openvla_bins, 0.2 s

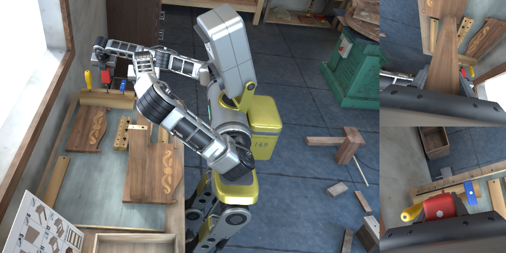R -413 -268 1681, -9 45 89, 99 12 5, 42. L -175 -166 1312, -10 24 97, -99 -7 -8, 60. Base. Camera 1166, 11 -74 -67

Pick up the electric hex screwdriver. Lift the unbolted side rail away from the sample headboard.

131 107 107 128 128 128 74 131 134 92 148 129 129 116 128 128 128
